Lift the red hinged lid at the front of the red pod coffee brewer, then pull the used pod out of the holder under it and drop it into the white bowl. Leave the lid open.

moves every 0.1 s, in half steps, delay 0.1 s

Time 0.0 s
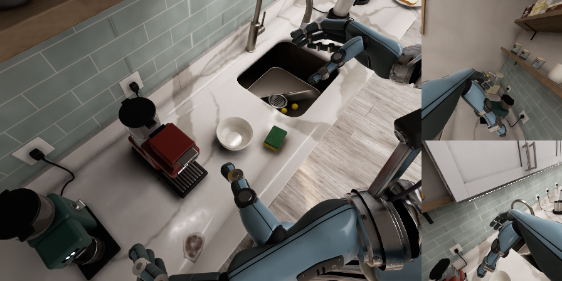C562 R547581345417555494493501600108t516523626i525655627m507655627r489656622l472656603e633577364 L489565260441545567572490569108t516477626i525345627m507345627r489344622l472344603e534530186

hold
Lt507495502i500496499m500499500
Lt536473500i501482492m500487499r500495499l500499499
Lt560442483i502468480m499463490r498480493l496495495
Lt555417457i503461468m498455482r495467484l491490489
Lt515411438i503469468m498455469r493462476l486483479
Lt486436449r494471475l487483477
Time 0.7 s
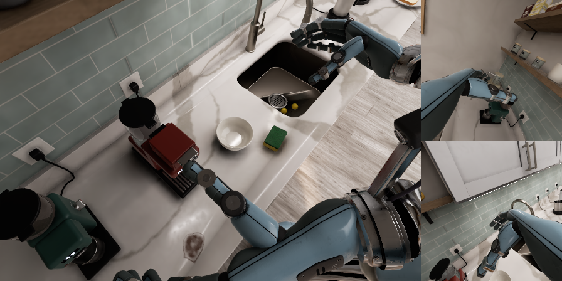C562 R547581345417555494493501600108t516523626i525655627m507655627r489656622l472656603e633577364 L489565260441545567572490569089t583411602i528307602m505303615r485318612l467340599e534530186

Lt478467473i501493490m500490488r497488486l492491488
Lt489491494i501500500m500501500r499495492l496497495
Lt494501507i502508512m500536532r500512513l499501500
Lt489507516i502523529m500607535r504572539l504531525
Lt480513519i502529531m501642485r508631513l516587524
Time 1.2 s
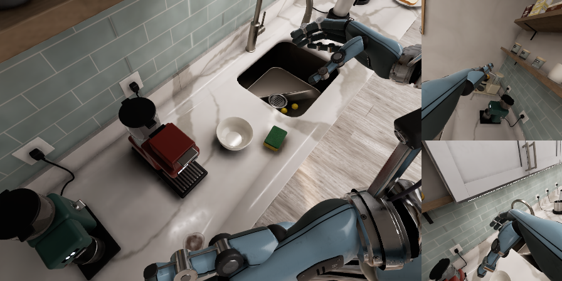C562 R547581345417555494493501600108t516523626i525655627m507655627r489656622l472656603e633577364 L489565260441545567572490569034t560365571i531305600m505327630r482316612l458334590e534530186

Lt475513515i502523523m501611442r509626456l521609484
Lt483511508m501548438r505573437l515581453
Lt490505501i500509507r502519458l509531453
Lt497504501m500501491l504503476
Lt498502501m500500497r500500497
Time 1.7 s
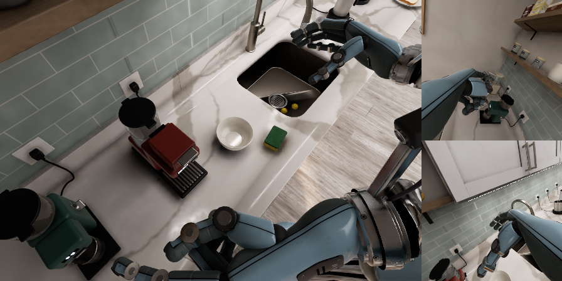C562 R547581345417555494493501600108t516523626i525655627m507655627r489656622l472656603e633577364 L489565260441545567572490569000t536379584i532330625m506438571r491442569l479443564e534530186

R500500500i499500500m500498500 Lr500500497l500500495
Ri497500500m499478502r500488503l500497502
Ri494500500m498444491r499453501l502470515 Lr500500497
Ri493500500m500427472r500421478l507429508 Lr500500497
Ri494500500m502439455r501424450l509412473
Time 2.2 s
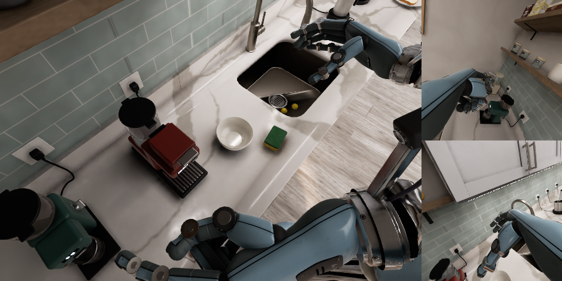C562 R547581345417555493493501600097t516523626i521655627m505616625r488626626l473639613e633577364 L489565260441545567571490569000t535381586i532333627m506438569r491442565l479443557e533530186

Rr501455452l505439449
Rr502485471l502475457 Lr499499499
Rm500497494r501498494l500498478
Rr501499497l501499492
Rl501500494
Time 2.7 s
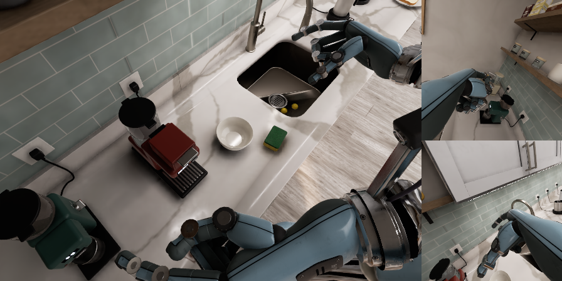C562 R547581345417555493493501600073t516523627i516655627m507569582r490564574l479561566e633577364 L489565260441545567571490569000t535381586i532333627m506438569r490442563l478443557e534530186

R497502500503498500500t500501500i500499500m500500499l501500497 L501504501506496497500r500500499
R490512499507492501500r500500499 L503520506518488486500e488504516
R482520499511488499500i500498501r500500499l501500499 L505536510530480476500
R477526501514486499500i500499500 L506548514540472468500
R473528500516484501500i500498501 L506554517546468464500
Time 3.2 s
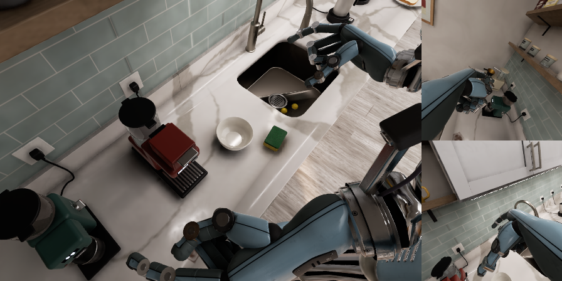C562 R544584345417556492487495599071t516524627i516654628m507569582r491563572l479561563e635580364 L490570262439541568561470573000t535381586i532333627m506438569r491442563l478443557e531530191

R472530498518480501500t500503501i500496502m500499498r500500498l501500498 L508556515548466462500
R472532498518480501500t500501500i500499500m500499500r499500500l501500500 L508556515548466462500
R474532498518480501500t500503501i500496501m500500499r500500499l501500499 L506556517548466462500
R476532497520480499500t500500499i500502499m500500501r500500501l501499501 L508554518548466462500e491516492
R477532495520480499500t500503500i500495501m500500499r500500499l501500499 L509554517548466462500e492520485
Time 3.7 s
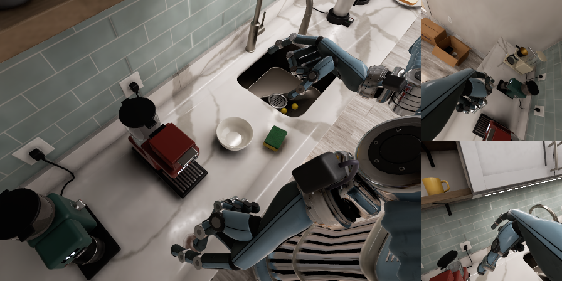C562 R536594344420558487468477592067t516527627i516650629m507569581r491563571l479561562e640586365 L491587267429534562513420559000t535381586i532333627m506438569r491442563l478443557e528533192

R480532495518480501500t500500499i500501499m500500501r500500501l501500501 L511554518548466462500e490528478
R480532495517480499500t500503501i500493501m500500499r500500498l500500499 L508554518548466462500e490532472
R480534495517480499500t500499500i500502499m500500501r500500501l500500501 L507552520549466461500
R481534494518480501500t500503501i500497501m500500499r500500499l501500499e513512498 L508550518549468461500
R481534494518482501500t500502499i500501498m500500501r500501501l501500501 L508550518548468462500
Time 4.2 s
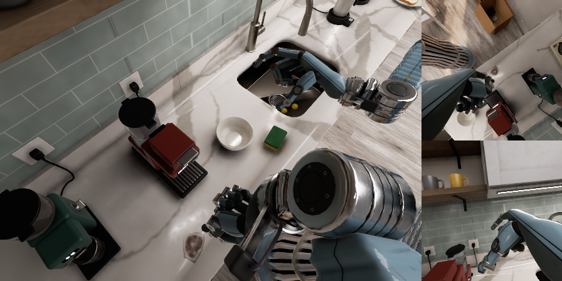C562 R530604343423562482451462579064t516528627i516648629m507568581r491563571l479561562e645591365 L493601272422535552468406514000t535381586i532333627m506438569r491442563l478443557e525542185

R481532494518482501500i500500499 L509550519546466461500
R478532494518480501500t500502499i500502499 L509550519546466461500
R479534497518480501500t499500500i500500499 L507550520548466462500
R477532495518480501500t499500502i500498500 L508550518548466462500
R477532495517480499500t500502501m500500499 L509548517548466462500
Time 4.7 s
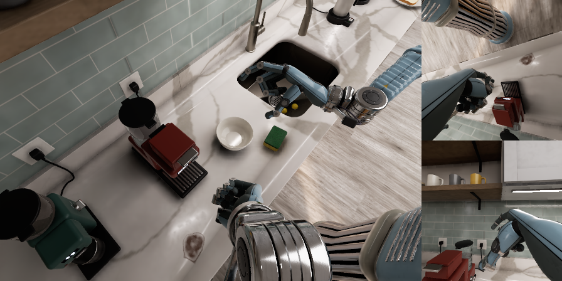C562 R525612342426564480440450563061t516531626i516648627m507568581r491563572l479561563e646596364 L495614277420542543443425466000t535381586i532333627m506438569r491442563l478443557e525552176

R476532497517480499500t500501501i500498500m500501500 L509548517548466462500
R476532497520482499500 L508548518548466462500
R480528498517484499500t500502500m500500501e491510498 L508542515541470467500
R489518498510488501500t500503501i500496501m500500499r499500499l501500499 L506526508526482480500
R493508499504494501500t500501500i500499500m500499500r499500500l501500500 L506514505514492491500
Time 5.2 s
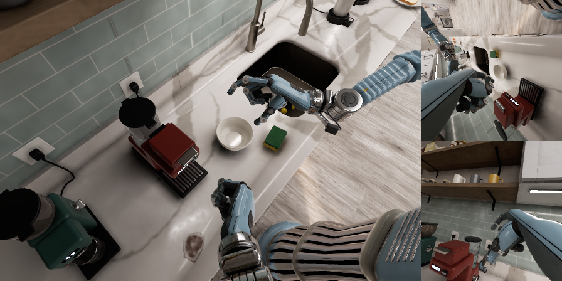C562 R518621340430569479430442542058t516533628i516645627m507569581r491563572l480561563e645599364 L496627281423552537443470424000t535381586i532333627m506438569r491442563l478443557e526558172

R496504499503498500500t500501500i500498500 L507510504510496492500
R497506500503498500500t500501498i500501499m500500501 L506510503510494492500
R497506500503496500500t500502499i500501500 L503510503510494492500
R496506499503496500500 L504508504510494492500
R496504499504496501500t500500499 L503508503510494492500
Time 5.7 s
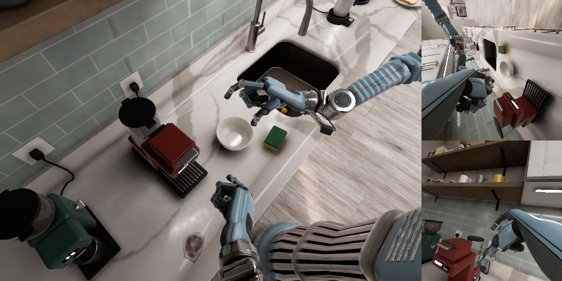C562 R517622340431569478429441538056t516534627i516644627m507569582r490563572l479561563e644601363 L497629282425554537445480419000t535381586i532333627m506438569r491442563l478443557e525560172

R496506499504496501500 L502508504508494494500e496520496
R496506499504496498500 L502510504510494492500e495524493
R496506499504496498500i500499500 L501510501510494492500
R496506499504496501500t500501500 L501510501510492492500
R496506499504496501500 L503510503514492491500
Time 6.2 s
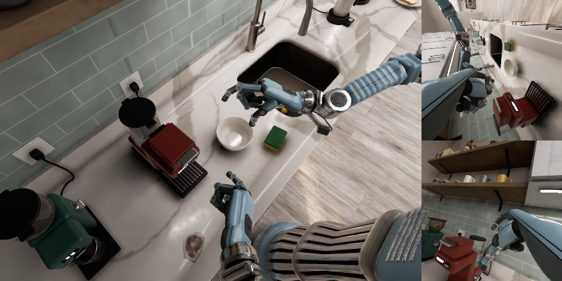C562 R516624340432570479427439532056t516534626i516644627m507569582r490563572l479561563e644602363 L497632282426557536451491413000t535381586i532333627m506438569r491442563l478443557e525564171

R494508500504496498500 L504510504514492491500
R493508499504496498500 L503510503512492490500
R494508497504494501500 L500510503512492490500e496526496
R496508499504494501500 L500512503511492491500e502556480
R496508499506496500500 L501514501512492490500
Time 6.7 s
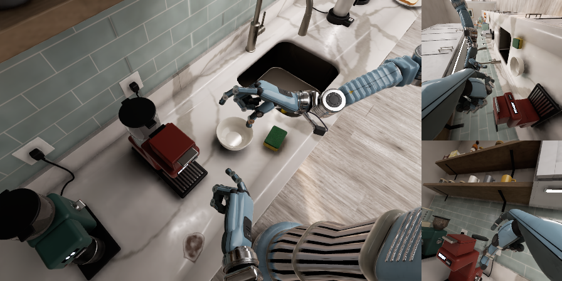C562 R514626340433571478426438527055t516535627i516644627m507569582r490563572l479561563e643605362 L498634283428559537457504410000t535381586i532333627m506438569r491442563l478443557e524571170

R493510499506496500500t500501500i500499500 L501516501516488488500
R486516495510488501500 L502526504527480479500
R479526497516482501500 L505538510541472467500
R476532497518482501500t500502501i500496501m500500498r500500499l501500499 L505546510546466461500
R476532494520482499500t500501500i500499500m500500499r501500500l501500500 L505546507546466461500
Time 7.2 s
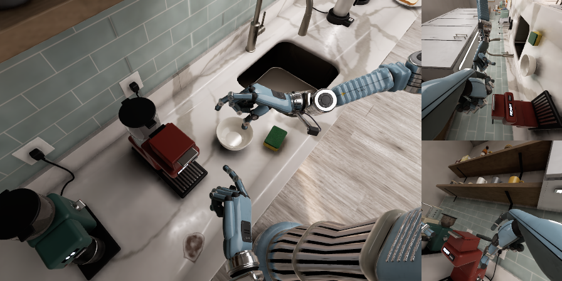C562 R510631339435573479424436512053t516536627i516643627m507569582r490563572l479561563e640613359 L499642285435564541478535409000t535381586i532333627m506438569r491442563l478443557e524590168

R476532494520480499500t500502501i500497501m500500499r500500499l501500499 L506546505548466462500
R476532497517482499500t500499500i500501500m500500501r500500501l500500501e473602438 L507546507548466462500
R479534500517484499500t500502500i500497500m500499500r499500499l501500500e468580441 L507548507546466461500
R480532498517484499500t500500499i500499499m500500501r499500500l500500501e464548454 L506546505545466463500
R481526497516484501500t500501499l501500500 L506540505540470468500
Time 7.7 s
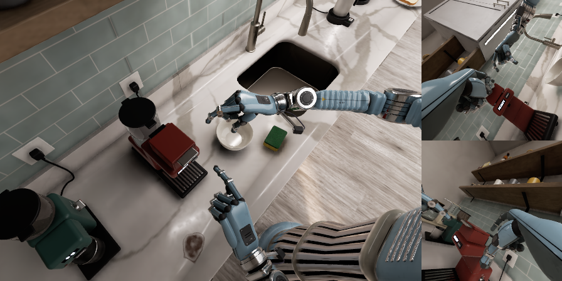C562 R504641338440578481423438485050t516538627i516639628m507569581r490563571l479561563e632634345 L501656287445566552529573438000t535381586i532333627m506438569r491442563l478443557e532622172

R484520496513488501500t500502500i500498500m500500499 L506532505530476476500
R491510498507494501500t499500500i500501500m500500501 L504518504518486486500
Rm500500501
Ri500501500m500500501 L501500499
hold
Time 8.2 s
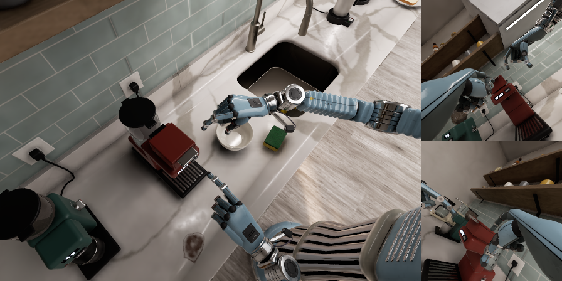C562 R501644337441579482425438477049t516539627i516639627m507569582r490563572l479561563e628635342 L502660288447564555544577454000t535381586i532333627m506438569r491442563l478443557e538633175

R497504497 L499500501
R478520488 L487500515
R461538481 L472502528
R461542481 L465504533
R472536486 L466502531
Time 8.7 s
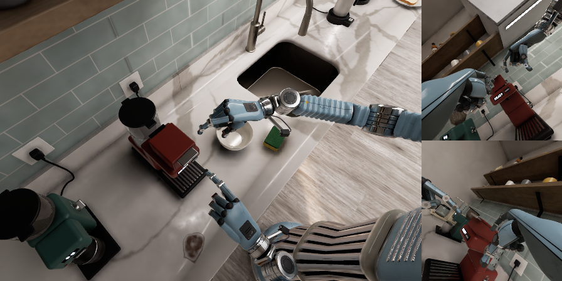C562 R496650335441579482425438477049t516539627i516639628m507569582r490563572l479561563e621638337 L498661292447564555544577454000t535381586i532333627m506438569r491442563l478443557e536635180

R485530492 L472500528
R493530496 L474498525e483498525
R496528499 L476498524
R497526500 L475494521
L485482513
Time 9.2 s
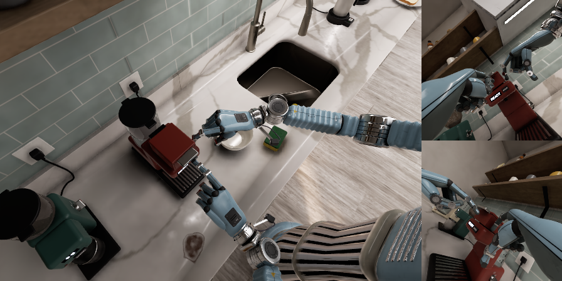C562 R492658333441579482425438477049t516539627i516640627m507569582r490563572l479561563e617640332 L490661300447564555544577454000t535381586i532333627m506438569r491442563l478443557e532635187

R501508499 L496472504
L501468501499500499500
Ri500497501 L499462501
Ri500496501 L497446503497500497500i501496497
L494428503495500493500i501490494e470454491
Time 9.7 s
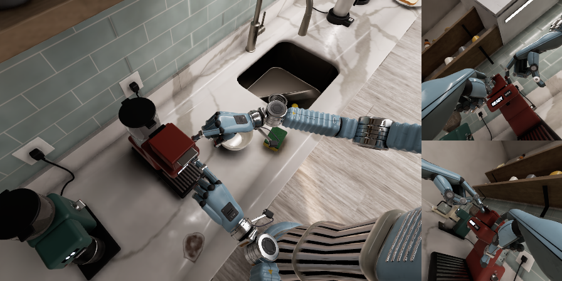C562 R492659333440578482425437478050t516539627i516641627m507569582r490563572l479561563e617640331 L488653301447565554545576453000t535381586i531338630m506438569r491442563l478443557e529631185

Ri500495501 L490424508490500488500e457438496
R501500501 L482412516487500488500i500496497e449424508
R515480508i500495502 L474410525484500485500i500497498
R527458511503500497500t500501500i500496501m500500499 L466414534484500485500
R530446506513498498500i500499500 L461424540484500485500
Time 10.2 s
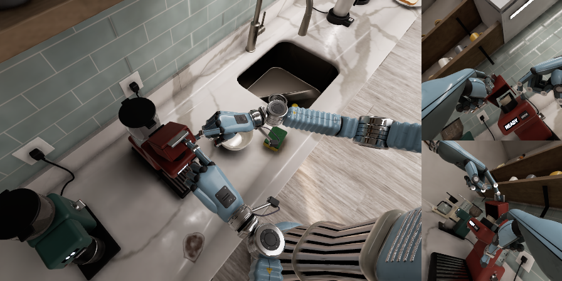C562 R494656334441579483425438477048t516539627i516637628m507569582r490563572l479561563e621639335 L484632305456577546554564444000t535381586i532333626m506438569r491442563l478443557e517611188

R522448496524494500500 L455434543485500484500
R509460490531492501500t500501500 L456452539488500486500e471440541
R501472484534492501500 L462468533490500491500
R498476485534492501500t500502500i500497500m500499499r500500499l501500499 L470478527491500492500
R499478486535492500500t500501500i500499500m500499500r501500500l501500500e498466526 L481484518495500493500
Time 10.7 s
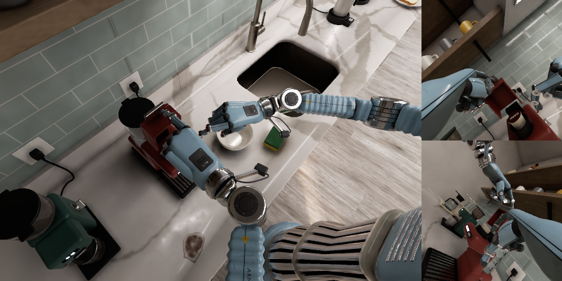C562 R498645333441581500426446459047t516540627i516637628m507569581r490563572l479561563e625629346 L473619315465587535560550437000t535381586i532332626m506438569r491442563l478443557e509597199

R501478484535492500500t500503500i500497500m500500499r500500499l501500499e496462526 L502482483498500496500i500500501
R499478483534494501500t500501500i500499500m500500501r500500501l501500501 L522480447
R499476483534494501500t500502500i500497500m500500498r500500498l501500499 L522480417500504500500i500502501
R501478482535492500500i500499500m500500501r500501500l501500501 L508484405500508500500
R501480484535492500500 L488494403500512500500
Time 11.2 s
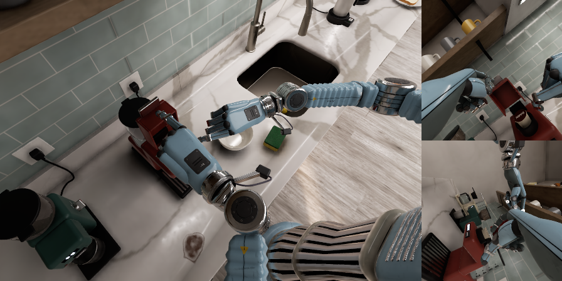C562 R497639330440577523430463439042t516543628i516633627m507569581r491563571l480561562e623618353 L475614304468588535560547435000t535381586i532333627m506438569r491442563l478443557e514587184

R499480486534492501500m500500501r500500501 L472502404499514499500
R499480486534492501500t500501500 L463504404499516499500
R499482486533494500500 L465504408500516500500
R495484485527494500500t500503500i500496500m500499498r499500499l500500499 L471506425499514499500e538456464
R488486484521496500500t499500500i500499500m500499500r499500500l501500500 L480506444499510499500e526476478
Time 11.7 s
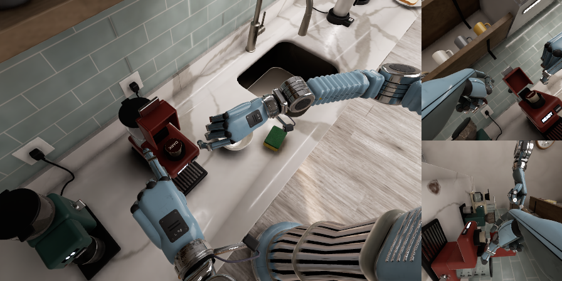C562 R497634327437566542435485426041t516544628i516633627m507569582r491563572l480561563e620612354 L467614278473588538550547427000t535381586i532333627m506438569r491442563l478443557e527571166

R485490487518496501500t499502500i500497500m500499498r500500498l500500499 L482504454499508499500
R479492481517496499500i500499500m500500501r500501500l501500500 L481506453499508499500
R453492465511498499500t500503500i500497500m500499498r500500498l501500498e446488476 L478504444500508500500
R428494451507498501500t500501500i500499500m500500501r500500501l501500501e427488461 L477502442500508500500
R426496454504500501500t500502500i500497500m500499498r500500499l501500499 L486502462
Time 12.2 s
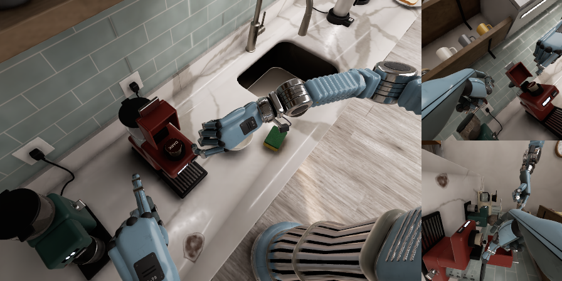C562 R488631321436559549437496423036t516547628i516629627m507569581r491563571l479561562e608608349 L462615265477589539544545422000t535381586i532333627m506438569r491442563l478443557e532578159

R442498463t500502500i500501500m500500501r500500501l500500501
R471498482i500501500 L502498504
Ri500501500
hold
Rl501500500
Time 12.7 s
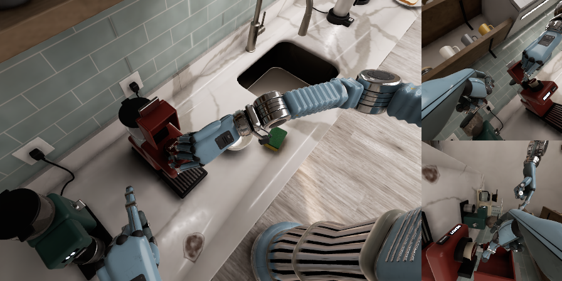C562 R478631314436559550437497423035t516548628i516629627m507570582r491563572l479561562e600608343 L461615262478589539543545422000t535381586i532333627m506438569r491442563l478443557e533580158

R497504503
R492518512
R485534519
R481542521
R478542521t500501500i500499500m500499499
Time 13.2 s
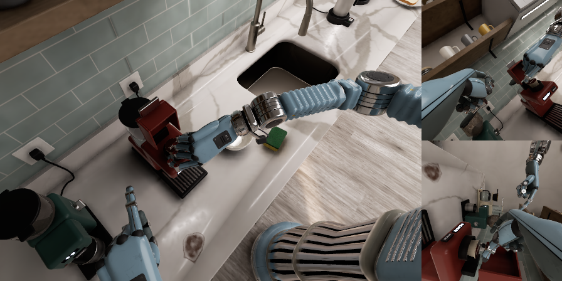C562 R475636317436559550437497423035t516549628i516629627m507569582r491563572l479561562e599609341 L461615262478589539543545422000t535381586i532333627m506438569r491442563l478443557e533580158

R481534521500502500500m500499500e484496488
R484524518
R487518518t500502500i500497500m501499497r500500498l501500498
R487512515t500501500i500499500m501500500r499500500l501500500
R492506509
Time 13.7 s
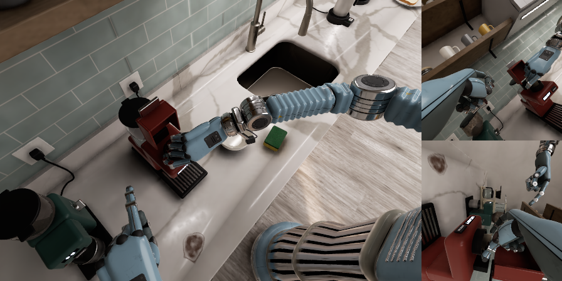C562 R470644322436559550436497423032t517550628i516627627m507569581r491563571l480561562e595609338 L461615262478589539543545422000t535381586i532333627m506438569r491442563l478443557e533579158

hold
hold
Rt499507500i500493500
Rt499512499i500488500
Rt499512499i500488500
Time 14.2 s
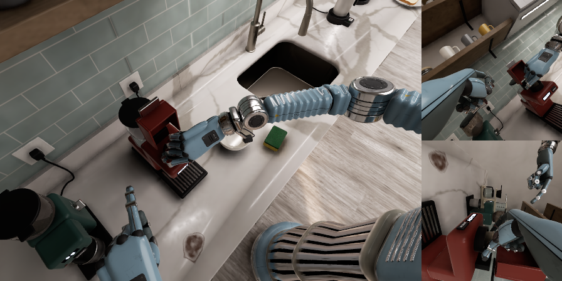C562 R470644323436559550436497423025t517554628i516621627m507570582r490563572l479561562e594609337 L461615262478589539543545422000t535381586i532333627m506438569r491442563l478443557e533580158

Rt499507499i500499500m500499500
Rt499499500i500497500m500498499r500500499
Rt499501500i501493499m500499496r500500496l501500497
Rt499503500i501489499
Ri501492499m500499496r500500496l501500496
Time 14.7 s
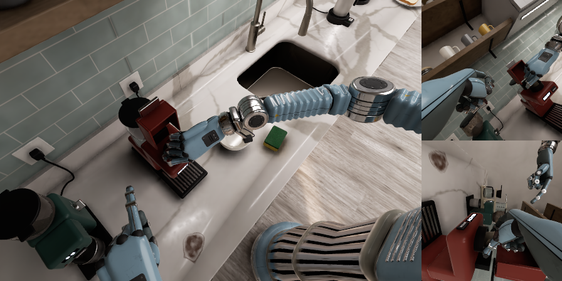C562 R470644323436559550436497423020t517557628i516616627m507570581r490562569l479561560e594609338 L460615262478589539543545422000t535381586i532333627m506438569r491442563l478443557e533580158

Rt500509499i501492499m500499496r500500496l501500497
Ri501492499r500500496l501500497
Rm500499496r500500496l501500497
R500496500i501491499m500499496r500500496l500500497
R503484500r500500496l500500497
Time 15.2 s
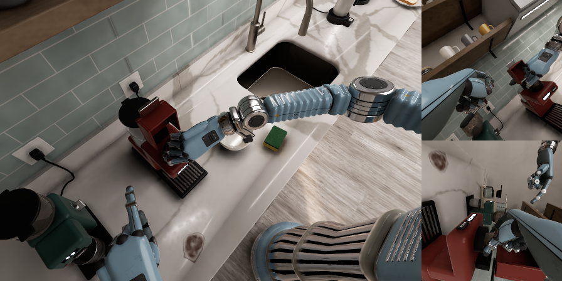C562 R469644323436559550436497423016t517561627i516616627m506570579r491562563l479561555e594609338 L460615262478589539543545422000t535381586i532333627m506438569r491442563l478443557e533580158

R504470498m501499496r499500496l500500497
R508462497
R515462492m501499496r499501498l500501497
R534476480
R551490476499500499500
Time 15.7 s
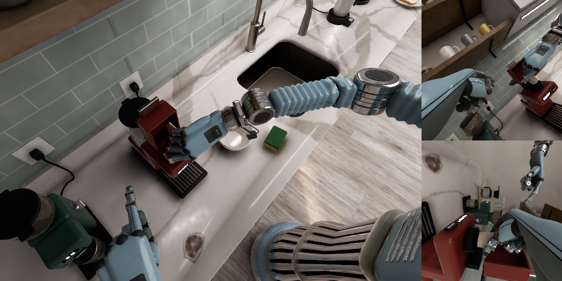C562 R473636320436559550436497423016t518561627i516616627m507570578r490562559l478562551e598605342 L460616262478589539543545422000t535381586i532333627m506438569r491442563l478443557e533580158

R564498498496502496500r500502499e551514536
R569502528490506493500e560510541
R573508556487508491500e567502545
R575512572485508489500m500499496r499502499e573496545
R571518576484510488500e573494539
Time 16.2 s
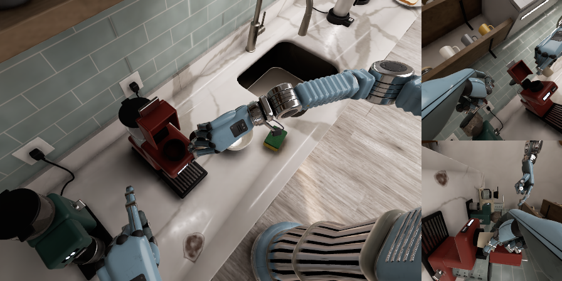C562 R492637329443566548432494427016t518561627i516616628m507569577r490564558l478562551e615608353 L460615262478589540543545422000t535381586i532333627m506438569r491442563l478443557e533580158

R568530573484510488500e567496531
R560540565485510489500e559502521
R552550558485510489500m501499496e550508513
R545558552485508489500
R541562551487508491500
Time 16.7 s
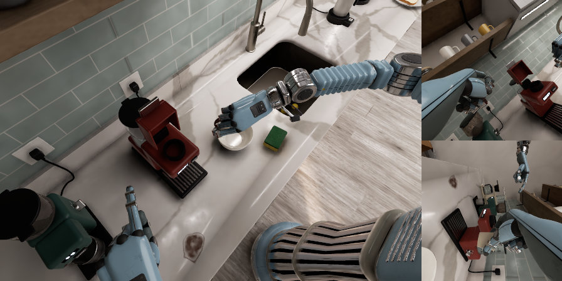C562 R508649345454578542425491434015t518561627i516616628m507569576r490565557l478562551e630609358 L461615262478589539543545422000t535381586i532333627m506438569r491442563l478443557e533580158

R539564549487510491500
R540564548487510491500
R540564545488508489500
R537562545488508489500
R531554537490508493500
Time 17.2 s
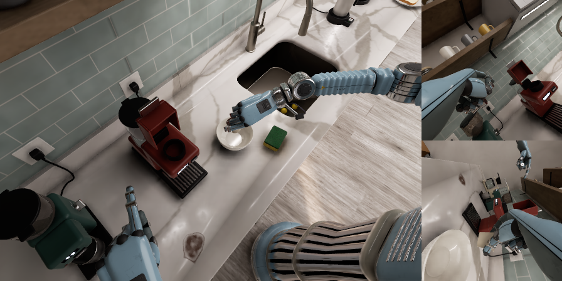C562 R520669359465587535419491443015t518561627i516616628m507569576r490565557l478562551e637617357 L461615262478589539543545422000t535381586i532333627m506438569r491442563l478443557e533580158

R524540527493506496500
R513522515496502496500
hold
hold
hold
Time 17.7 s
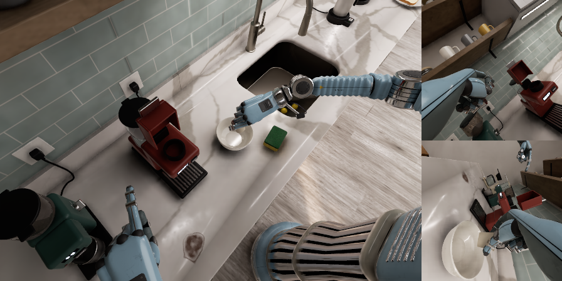C562 R523673361468589533418490444015t518561627i516616628m507569576r490565557l478562551e638620356 L460615262478589539543545422000t535381586i532333627m506438569r491442563l478443557e533579158

R500522500
R500546500
R500558497
R499556499
R499552499
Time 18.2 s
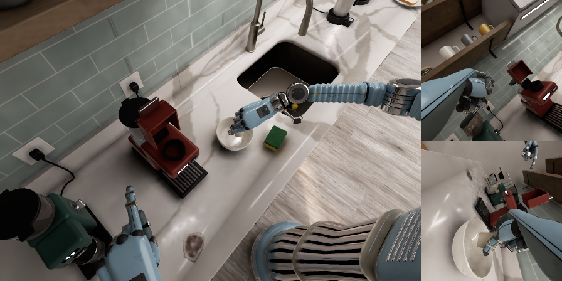C562 R522684361468589533418491444015t518561627i516616628m507569576r490565557l478562551e635626351 L461615262478589539543545422000t535381586i532333627m506438569r491442563l478443557e533579158

R500544497t498505500m501499496
R500524497
R500508500
hold
hold
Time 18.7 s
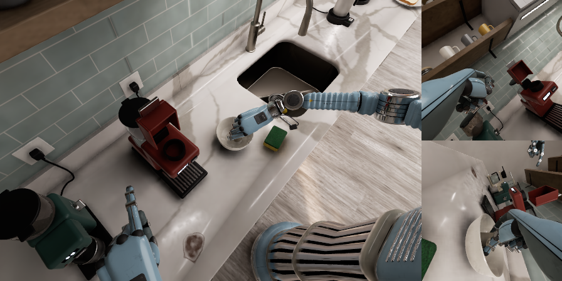C562 R522690361468589533418491444015t518561628i516616627m507568576r490565557l478562551e633630348 L461615262478589539543545422000t535381586i532333627m506438569r491442563l478443557e533579158

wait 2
Rt499503500i501495500m500499498
Rt500500499i500500501m500499500
Rt500498500i500502500m500500499
Rt500496500i500504499m500500499
Rt499490501i500510499m500500501r500500502l500500502
Rt498489500i500510499m501500503r501496505l502497505
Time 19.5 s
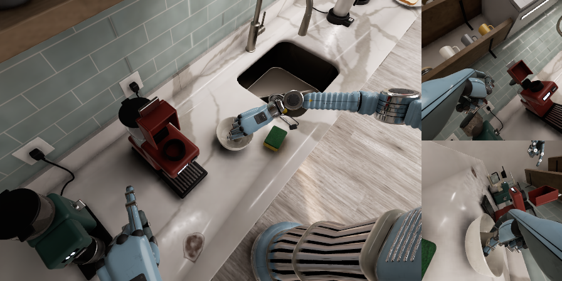C562 R522690361468589533418491444022t518557628i517622627m506568576r490565558l478562551e633630348 L461615262478589539543545422000t535381586i532333627m506438569r491442563l478443557e533579158

Rt499494500i500506500m501501503r500500506l501499505
Rt499498500m501501503r500497507l502499507
R501480499t499498500i500502500r499503506l501500506
R501448499m500501503r500500507l501500505
R507420498t498495500i499505500r500501505
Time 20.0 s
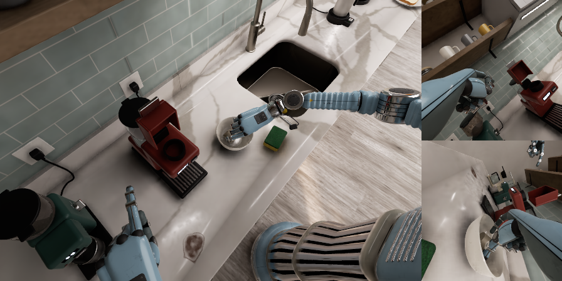C562 R522685360468589533418491444032t518550628i516629627m507568580r490564568l479560561e635627351 L460615262478589539543545422000t535381586i532333627m506438569r491442563l478443557e533580158

R515408492i500503500r500500502l501500502
R528406485t499494499i500505500r500500502
R539410478
R541420475t500495499i500505500
R537434477i500503500
